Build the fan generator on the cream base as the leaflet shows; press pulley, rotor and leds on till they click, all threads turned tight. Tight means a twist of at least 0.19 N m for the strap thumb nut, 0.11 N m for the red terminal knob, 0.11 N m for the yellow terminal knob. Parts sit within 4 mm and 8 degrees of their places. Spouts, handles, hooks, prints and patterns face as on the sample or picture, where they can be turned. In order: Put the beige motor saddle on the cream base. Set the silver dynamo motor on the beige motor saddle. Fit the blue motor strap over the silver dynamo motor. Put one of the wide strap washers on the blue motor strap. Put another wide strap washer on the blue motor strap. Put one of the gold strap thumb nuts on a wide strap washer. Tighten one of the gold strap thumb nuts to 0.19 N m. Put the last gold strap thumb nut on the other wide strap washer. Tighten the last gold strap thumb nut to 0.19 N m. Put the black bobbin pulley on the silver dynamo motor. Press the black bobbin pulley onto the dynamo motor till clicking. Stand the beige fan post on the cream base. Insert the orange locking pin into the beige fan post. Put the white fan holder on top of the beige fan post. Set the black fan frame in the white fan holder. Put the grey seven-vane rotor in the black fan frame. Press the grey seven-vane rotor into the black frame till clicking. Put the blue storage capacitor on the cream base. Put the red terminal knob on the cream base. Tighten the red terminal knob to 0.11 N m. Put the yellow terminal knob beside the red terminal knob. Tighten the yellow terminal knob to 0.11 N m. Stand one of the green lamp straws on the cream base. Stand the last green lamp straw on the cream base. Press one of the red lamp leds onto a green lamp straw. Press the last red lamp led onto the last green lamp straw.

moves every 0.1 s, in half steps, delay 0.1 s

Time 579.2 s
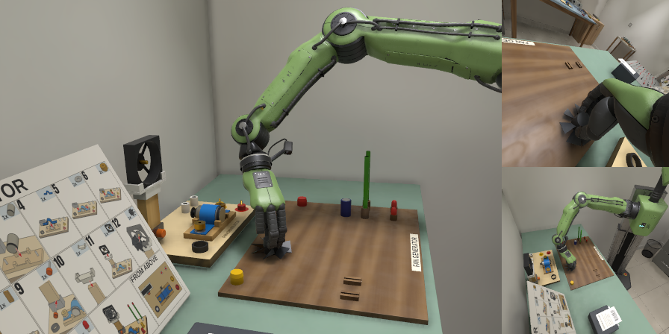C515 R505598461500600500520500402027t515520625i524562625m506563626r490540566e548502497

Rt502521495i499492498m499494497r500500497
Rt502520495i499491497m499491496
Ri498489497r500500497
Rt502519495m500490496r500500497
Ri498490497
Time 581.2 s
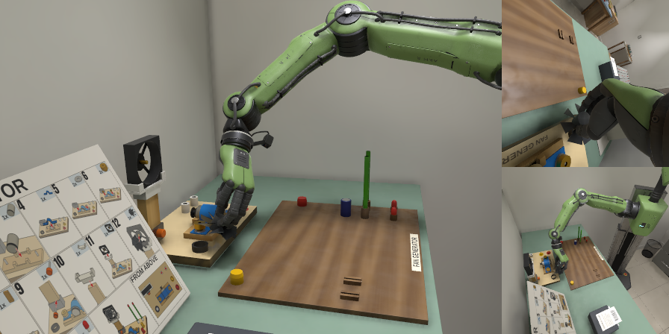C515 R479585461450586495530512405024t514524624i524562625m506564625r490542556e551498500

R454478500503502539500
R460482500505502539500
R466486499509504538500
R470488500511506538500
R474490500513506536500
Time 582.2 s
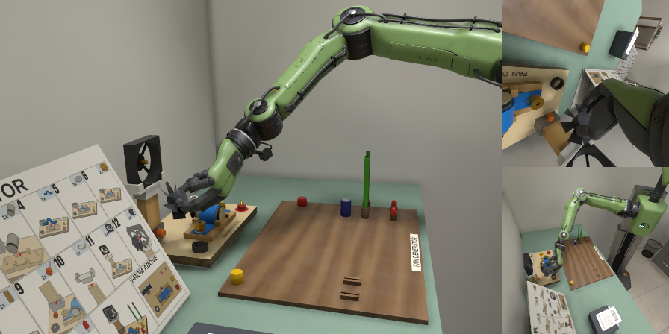C515 R462573463408534517501546411024t514524624i524562625m506564625r490542556e555501507

R487462506524510530500
R485456508524510528500
R482452510523512525500
R480452511523512523500
R483458508520510519500
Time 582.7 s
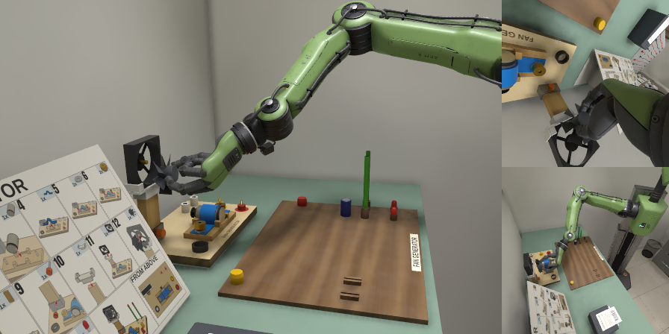C515 R458562465405509529482560422024t514524624i524562625m506564625r490542556e554497504

R485466504516508516500
R492478503509504509500
R498492502
hold
hold
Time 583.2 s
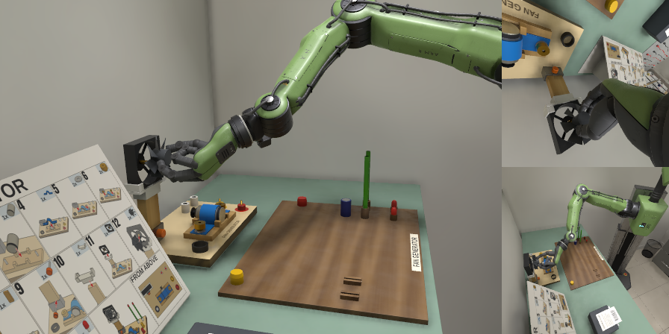C515 R456557466406500533475564428024t514524624i524562625m506564625r490542556e553494502

hold
R500506498e498506498
R500516498e498514498
R500518500e498518498
R500510500
R500502500
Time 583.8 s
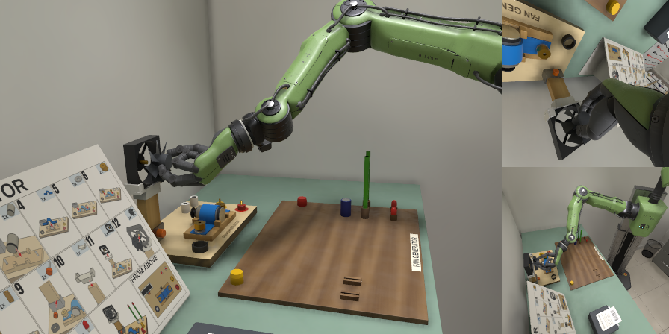C515 R456560466406500533475564428024t514524624i524562625m506564625r490542556e553497502

Rt503517496i498491497m500493498r500501500
hold
hold
R496500501502500500500t502514497i498492498m500494498
R492500503
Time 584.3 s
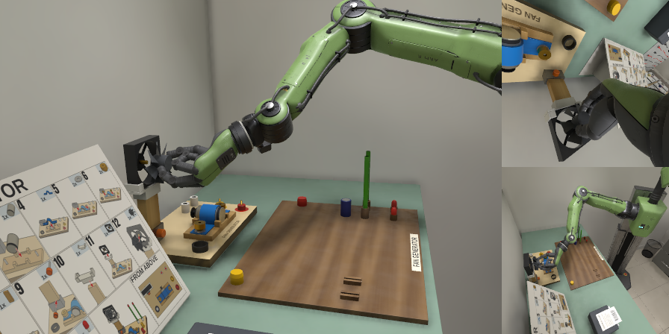C515 R456560466406500533475565428024t515523624i524562625m506564625r490543556e553497501

R489500505504500499500
R489502505504500499500i499491497
R489502505504500501500
R492502503
R496500501502500500500
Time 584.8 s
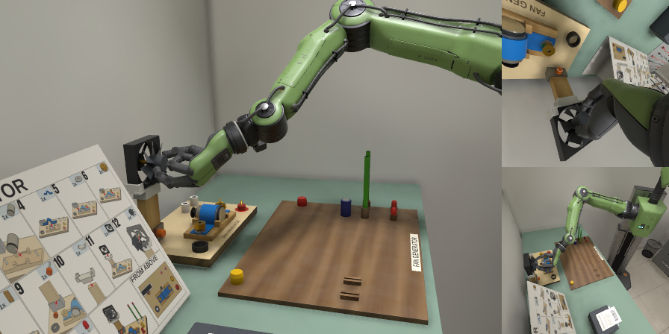C515 R453560467406500533475567430024t515523624i524562626m507564625r490543556e551496498

hold
hold
hold
R496500499500502500500
R494500501
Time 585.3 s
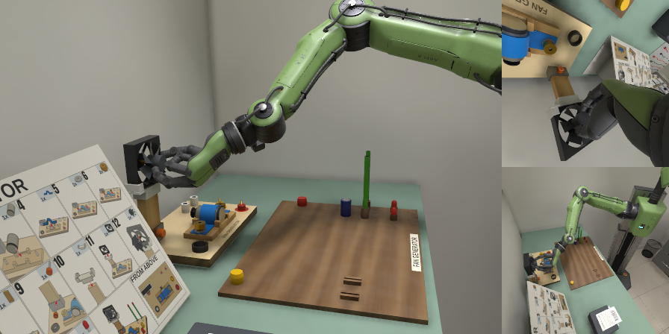C515 R452560468406500534475567431024t515523624i524562626m507564625r490543556e551496498

R490500501
R490500503502500500500
R489498505
R492500503502500500500
R496500501
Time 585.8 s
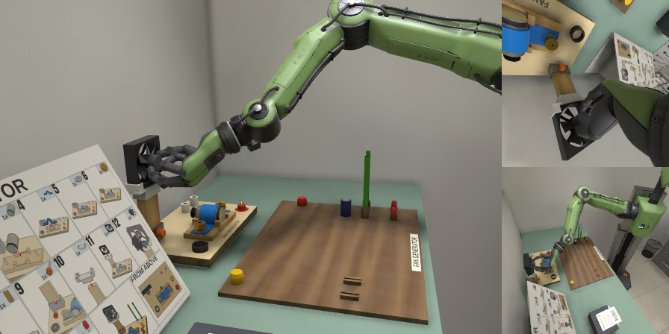C515 R450560469406499534475568432024t515523624i524562626m507564625r490543556e549495495

hold
hold
hold
R496500499
R492500501500500498500
R490500503
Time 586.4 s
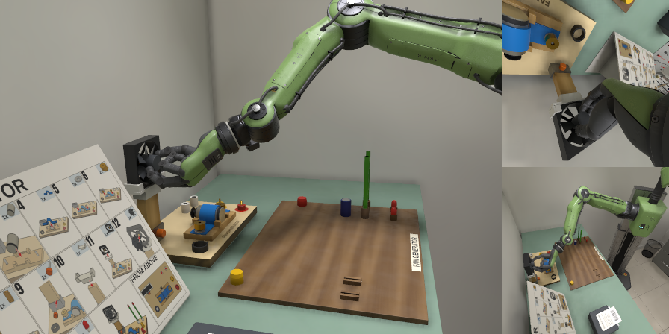C515 R449560469406500534475569432024t515523624i524562626m507564625r490543556e549495494

R492500503502498498500t500514497
hold
hold
hold
Rt501507499i499496499m500497499
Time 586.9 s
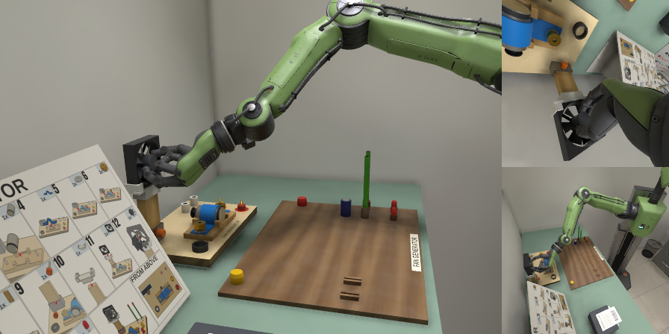C515 R448560469406500534476570432024t514523624i524562625m507564625r490543556e549495493

Rt501500500i500500501m500499500
Rt500499500i500502500m500502500
Rt500498500i500503500m500503500
Rt500497500i500504500m500504500
Rt500493500i500511500m500510500r500499502
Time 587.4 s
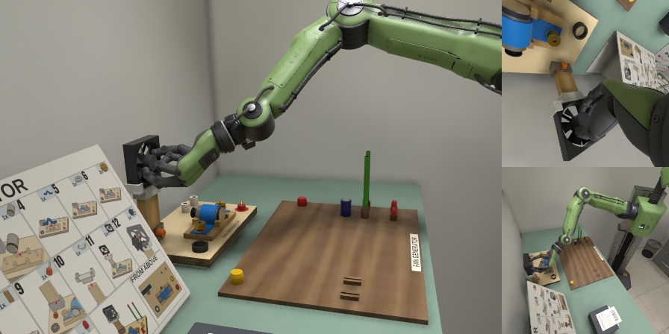C515 R448560469406500534476570432031t515520625i524565626m507567626r490543556e549495493

Rt500495500m500508500r500498506
Rt500499500r500497507
R500500500t500503500r500498506
Rr500499504
hold
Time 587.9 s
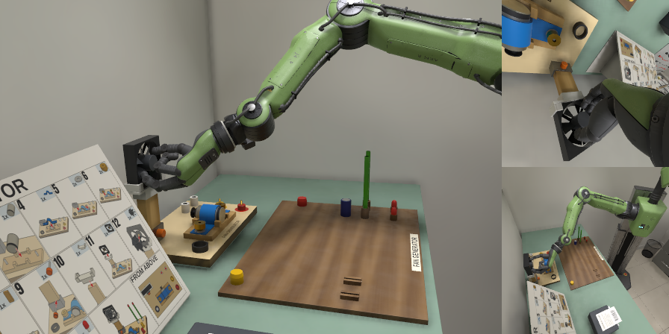C515 R448560469406500534476570432041t515518625i524574626m507575626r490540564e549495493

Rr500500502
hold
hold
R523492491495500505500
R547484484489502509500
R548474493478508511500
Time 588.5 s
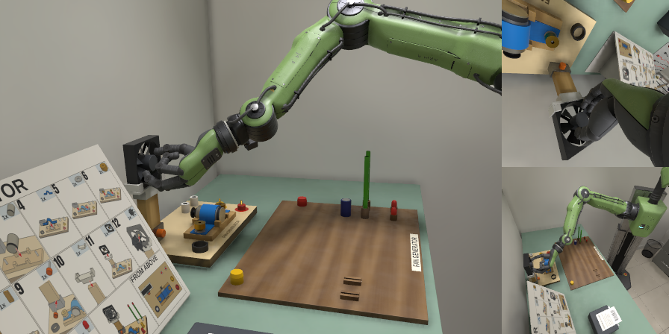C515 R452559467406499534474566430041t515519625i524575626m507575626r490540566e551495498

R531468506470512512500
R520466513466516511500
R518468513466516511500
R518468513466516511500
R518470515466516511500
